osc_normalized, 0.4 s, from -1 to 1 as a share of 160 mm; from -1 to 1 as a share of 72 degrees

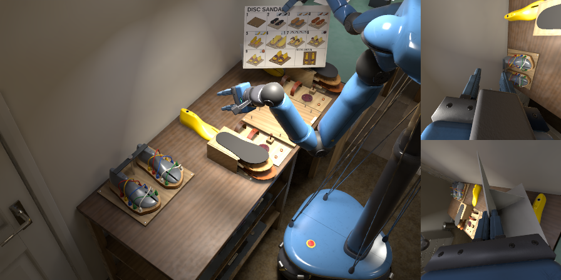R 670 -347 1216, 36 70 -62, 52 -70 -49, 7. L 495 410 1275, 82 0 -57, -55 26 -79, 44. Base. Camera -112 1319 2285, 39 -54 -75, -80 -59 0

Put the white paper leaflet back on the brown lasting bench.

[0.103, 0.701, 0.000, 0.001, -0.004, 0.155, 0.91, 0.000, 0.000, 0.000, 0.000, 0.000, 0.000, 0.06, 0.000, 0.000, 0.000]
